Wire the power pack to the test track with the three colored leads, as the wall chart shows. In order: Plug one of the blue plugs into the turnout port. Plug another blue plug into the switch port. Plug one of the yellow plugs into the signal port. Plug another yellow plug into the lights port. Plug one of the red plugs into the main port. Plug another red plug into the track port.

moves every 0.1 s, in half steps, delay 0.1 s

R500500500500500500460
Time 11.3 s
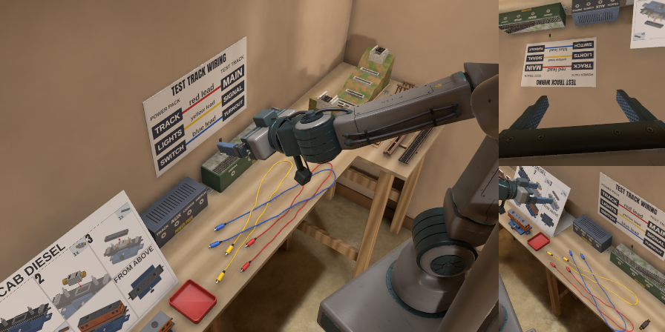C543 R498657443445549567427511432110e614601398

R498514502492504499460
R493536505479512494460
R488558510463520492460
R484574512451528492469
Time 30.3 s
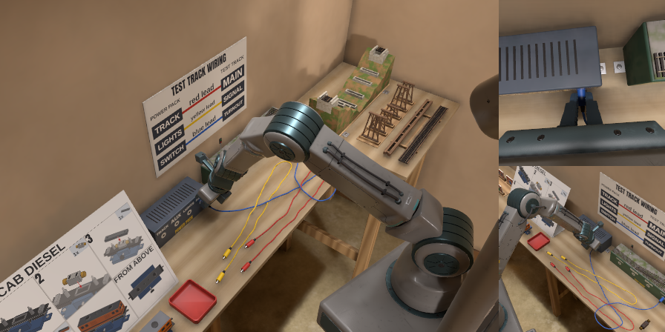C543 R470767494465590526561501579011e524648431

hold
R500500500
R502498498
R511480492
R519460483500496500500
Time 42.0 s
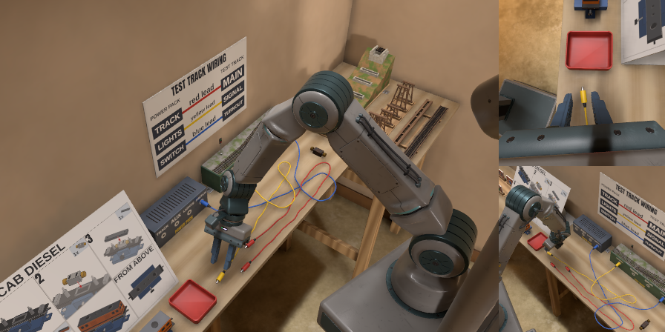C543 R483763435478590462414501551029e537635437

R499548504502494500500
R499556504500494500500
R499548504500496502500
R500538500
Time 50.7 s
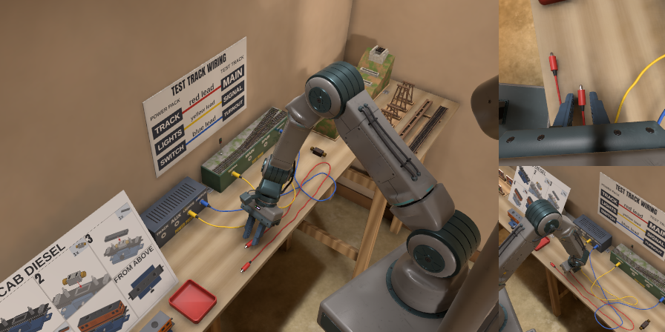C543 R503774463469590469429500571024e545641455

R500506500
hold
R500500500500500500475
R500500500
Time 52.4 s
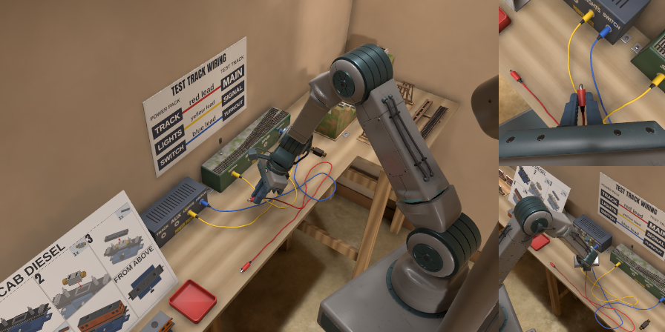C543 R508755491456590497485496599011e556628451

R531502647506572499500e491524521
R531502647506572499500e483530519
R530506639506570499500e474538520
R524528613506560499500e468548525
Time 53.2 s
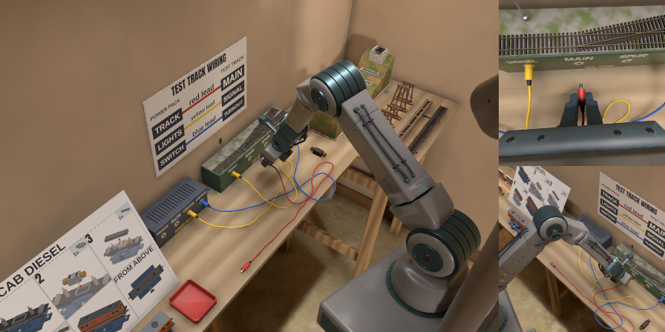C543 R517764536470589534560491579011e548643460

hold
R500500500
hold
hold
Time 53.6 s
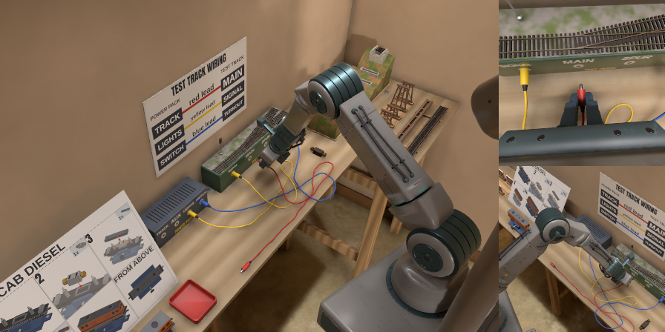C543 R516766536470589534561490579011e548646462

R486504510498500498500
R475506518497500495500
R470506520497500495500
R479502515499500496500
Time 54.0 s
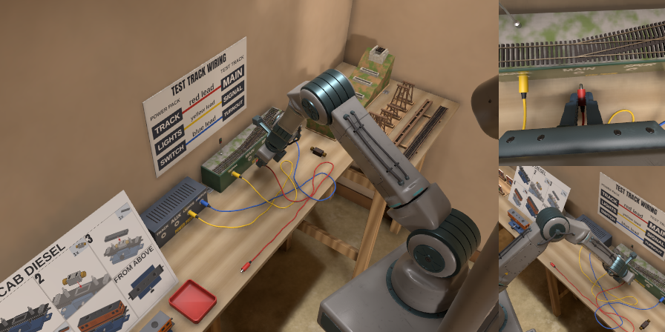C543 R512767539471590533561491579011e544649461

R486500512
R486500510
R486500510
R488500510
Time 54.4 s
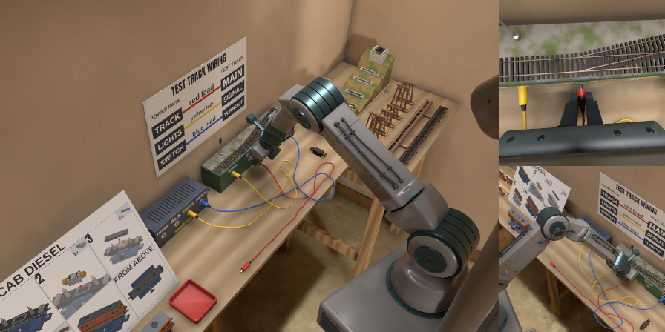C543 R509767541473591532560490579011e539653460

R486500514
R483500516
hold
R488502512
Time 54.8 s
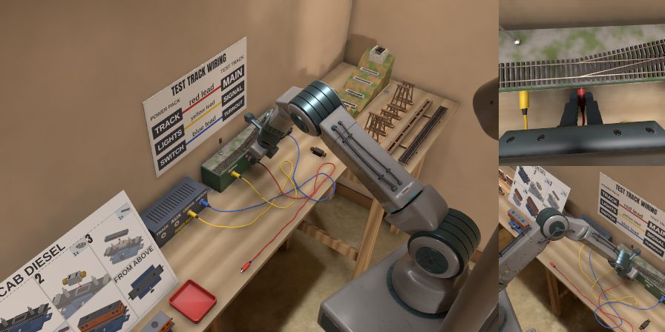C543 R508767542473591532560490579011e538655459

hold
hold
R497500504
R502500498
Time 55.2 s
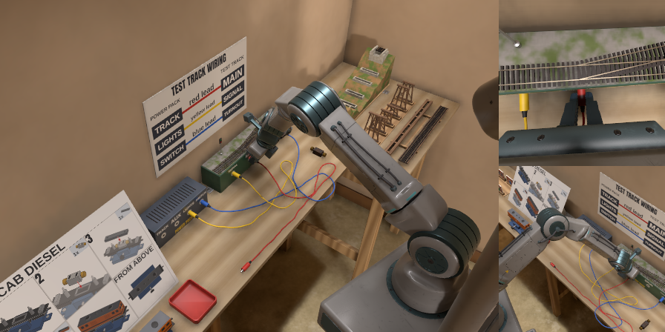C543 R507767542473591532560490579011e538656459

hold
hold
R502500498
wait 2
R500500500
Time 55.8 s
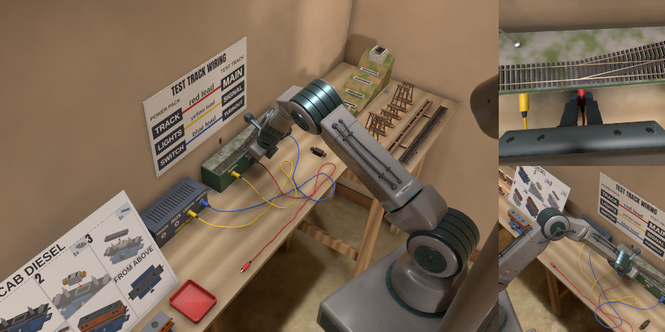C543 R507767542472590533561490579011e538654460

R500500500500500500518
hold
hold
hold
R505488497
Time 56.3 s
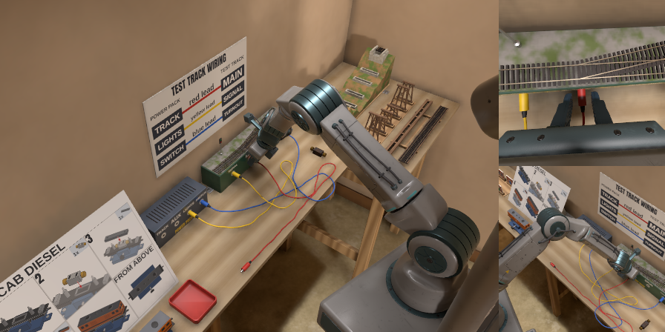C543 R507767542472590533561490579029e538655460

R514470488
R518450479500496500500e514454478
R515438468498486502500e520444475
R505444444498472502500
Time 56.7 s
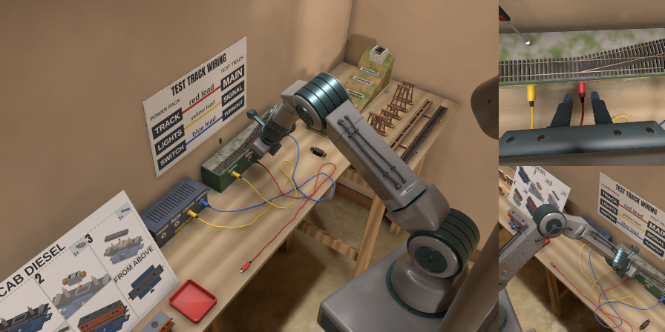C543 R510760539471590532559490580029e540649458

R494464412498458502500
R485484382496450501500
R481494367496446501500
R482498363496444501500
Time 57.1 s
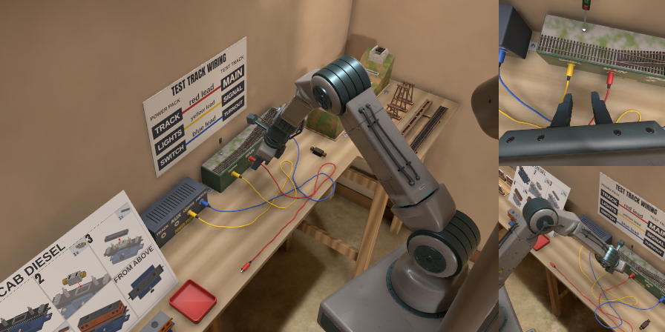C543 R508754520463591521533492594029e548636453

R484500362496444501500e520466475
R484500362494444499500e511472471
R484500360494444499500e508476473
R486500362496444501500e506478475
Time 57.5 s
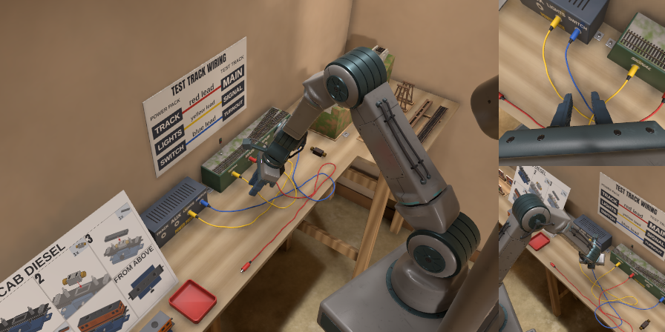C543 R505754492459591502494495600029e553628448

R488500362496444501500
R488502364494444501500
R489506367494444499500
R493516381496448499500
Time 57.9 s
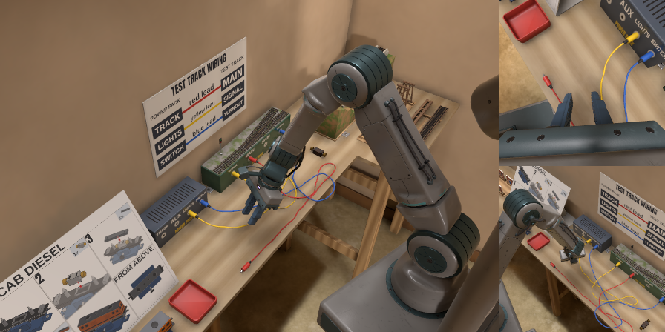C543 R502754464461590483456498590029e554624443

R494530402496454499500
R495540428496462499500
R497538455496472499500
R500526476498484500500e479520507
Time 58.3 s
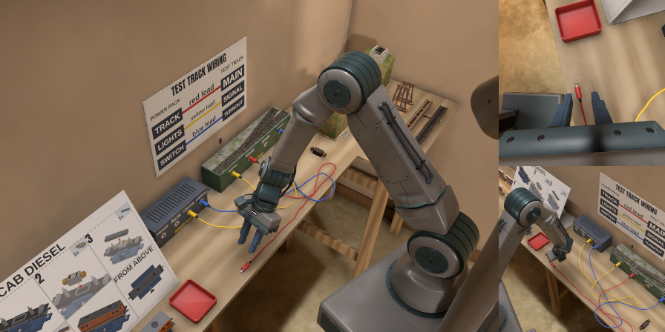C543 R500761446469590470431500572029e549627441

Re488510500
R500502498
hold
hold
R500524500500494502495
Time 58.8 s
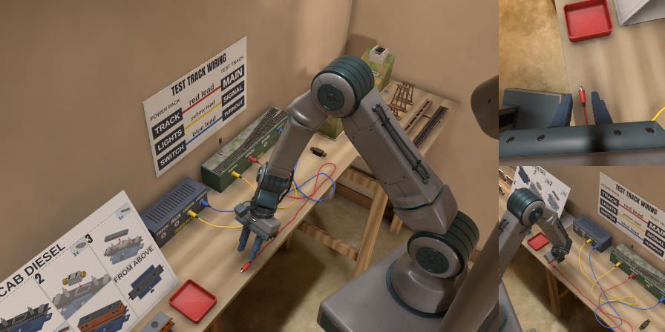C543 R500763444470590468428500569029e546629442

R500546500500488502500
R502554500500488500500
R500546502500492500500
R500538498500494500500
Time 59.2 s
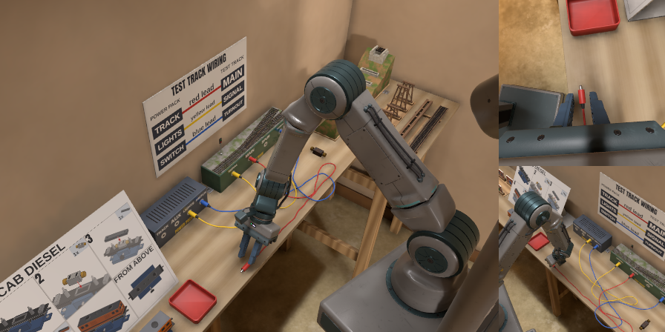C543 R500770444472590467424500564024e544635447

R500532500
R500520502
hold
hold
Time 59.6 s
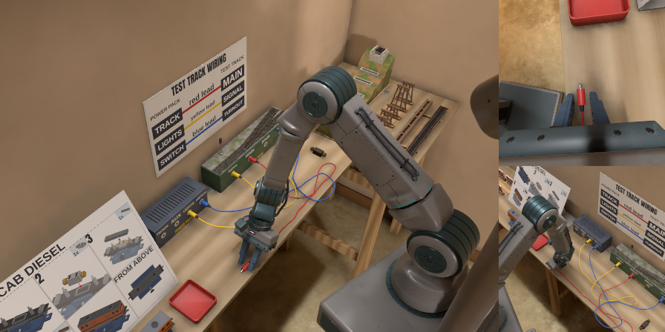C543 R500777444473590466422500562024e541641451

R500500500500500500475
hold
hold
hold
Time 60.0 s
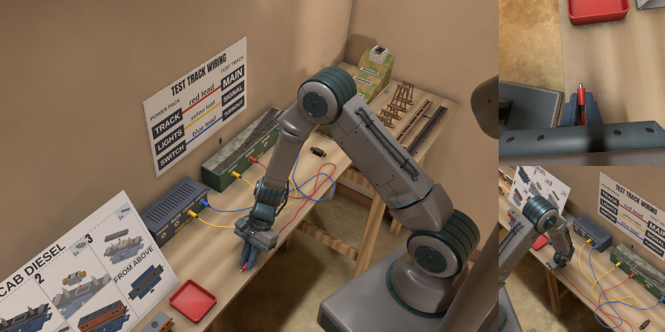C543 R500777444473590466422500562011e541641451

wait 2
R498478500500506500500
R494454501500512500500e513462470
R483438503498528500500e519450460
R473440506498544498500
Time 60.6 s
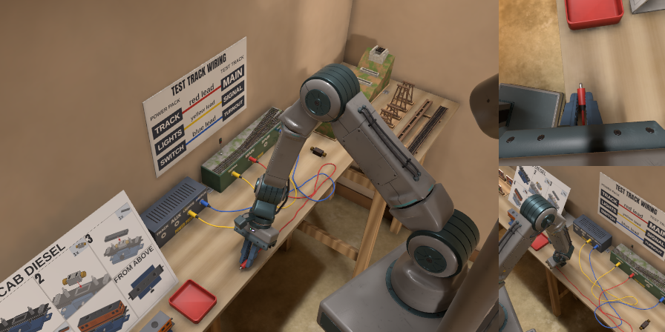C543 R500773444472590467424500566011e543637449

R460444508496556497500
R451448512496562497500
R439462512496564499500
R429478515496566499500
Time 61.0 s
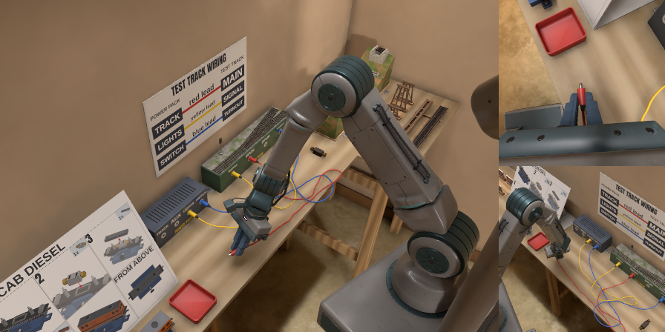C543 R492761446462590477453503588011e547628441

R422492516496566499500e476506474
R420498517498566500500
R418500517498566500500
R420500517498566500500e459520463
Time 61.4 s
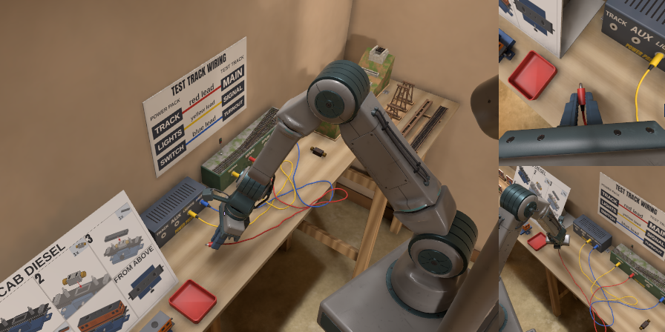C543 R477758449456589495498505600011e543629435

R429502515496560499500e443522426
R439504512498554500500e433528388
R445510511498548500500
R453526515500544500500
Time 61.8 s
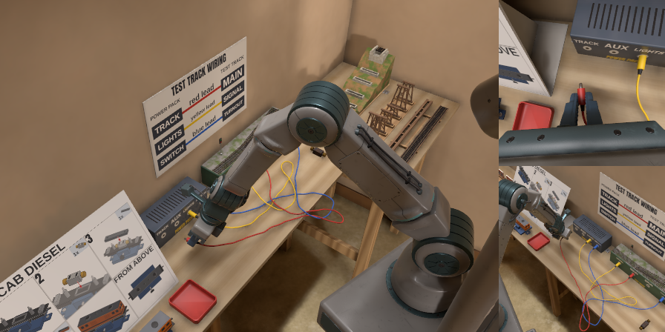C543 R463759452457589511540508591011e532633421

R465538519500534500500
R473538516500520500500
R484528514
R492514509
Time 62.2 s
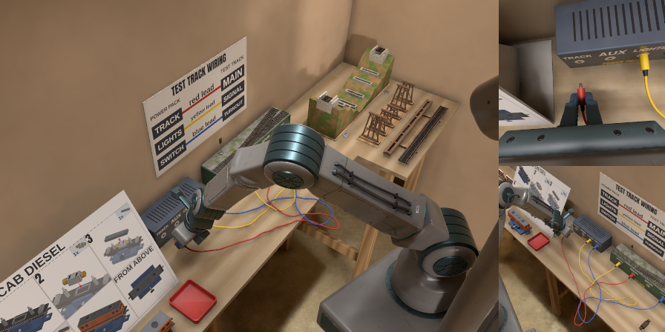C543 R454765455460589521560508579011e521644407

hold
hold
hold
hold
R486502510
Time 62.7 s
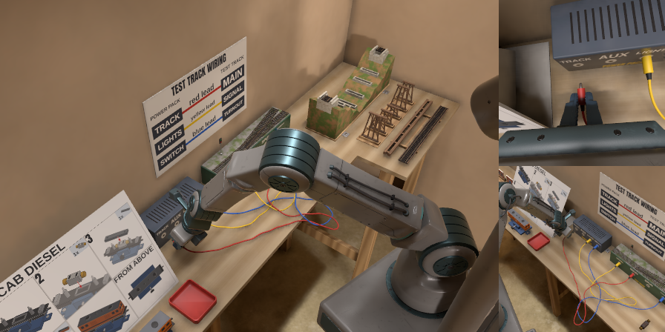C543 R453766456460589521561508579011e520646408

R473502518
R470504520498500498500
R477502515
R484500514
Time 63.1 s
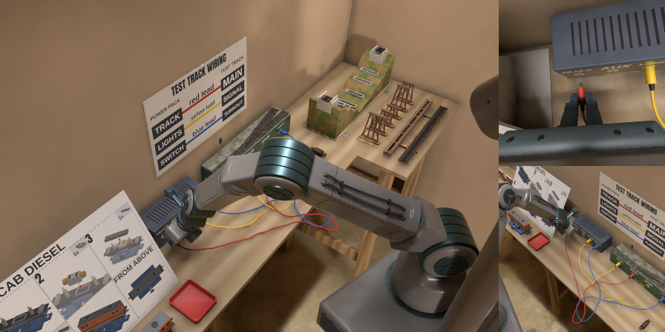C543 R449767459461590521561508579011e517650405

R486500512
R486498510
R488498512
R483498516
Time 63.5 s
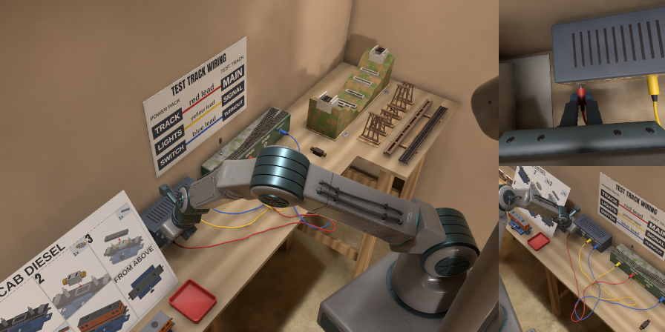C543 R446767461461590520561508579011e515653405

R481500517
hold
hold
hold
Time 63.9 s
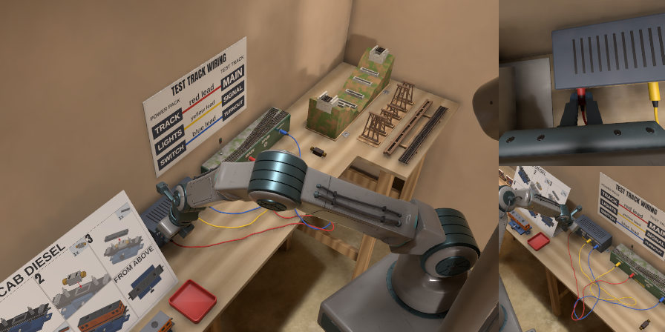C543 R445767462462591519561508579011e514655405

R497500504
R502500498
R503500496
hold
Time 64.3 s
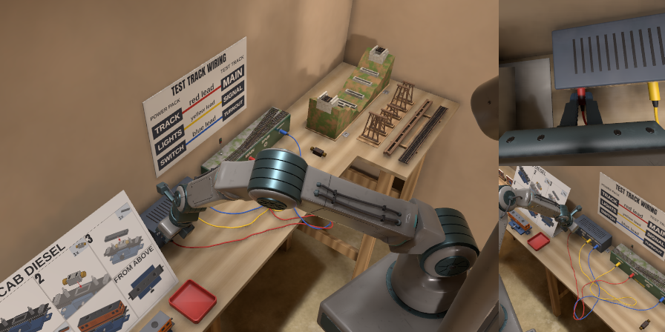C543 R445767462461590520561508579011e515654405

R504498499
hold
hold
R502498500
R500498502500500500519e495506491
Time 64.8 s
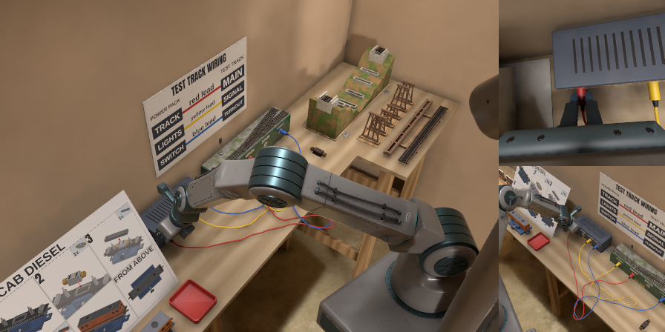C543 R445767462461590521561508579011e515654405

Re497504491
hold
hold
hold
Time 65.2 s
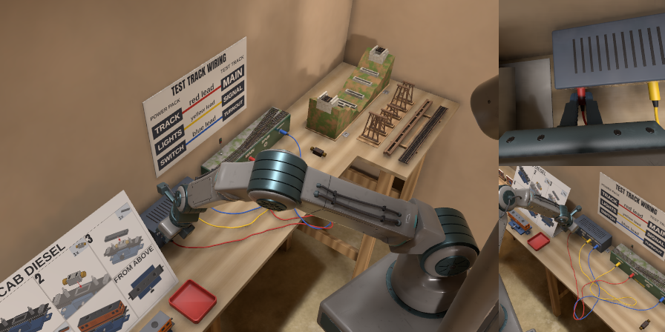C543 R445767462461590520561508579016e515655404

hold
R502498498
R511484494
R520466487500500500530
R529450482
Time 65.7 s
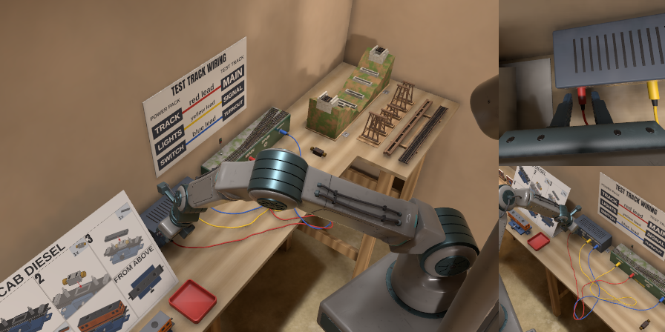C543 R445766461461590521561508579030e515653404

R536442479
R546434479
R556428479
R554430480
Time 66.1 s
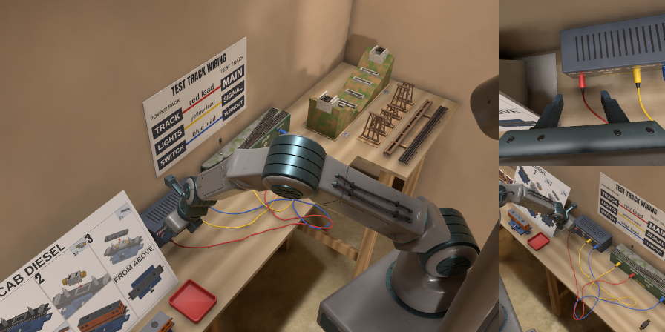C543 R452754457461590521561509579060e522641401

R547438483
R536454488e535464473
R526468492e524476478
R513484494
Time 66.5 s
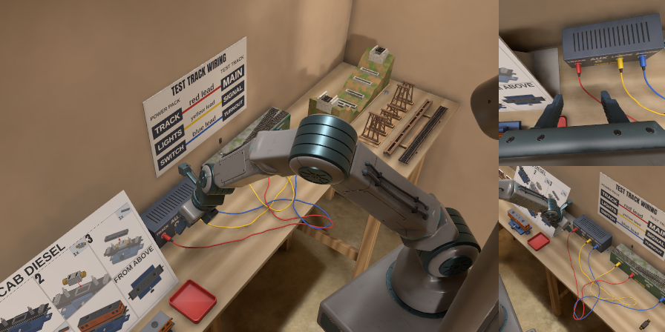C543 R462741454460589521561509579060e532629396

hold
hold
hold
hold
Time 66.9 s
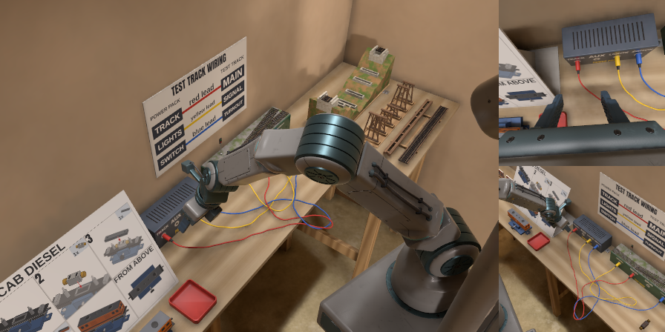C543 R464739453461590521561509579060e534628395

hold
hold
hold
hold
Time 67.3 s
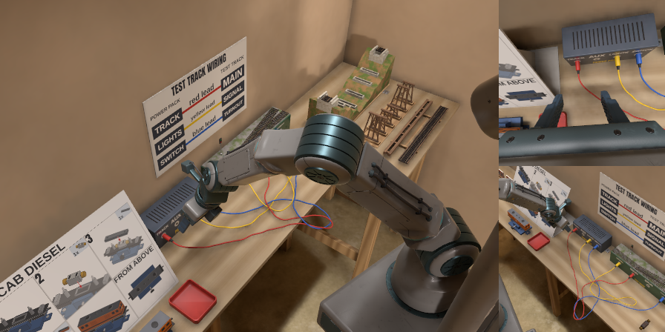C543 R464739453461590521561509579060e534628395

hold
hold
hold
hold
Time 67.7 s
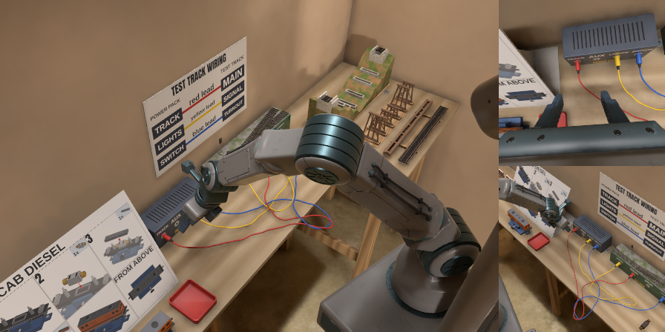C543 R464739453461590521561509579060e534628395

done
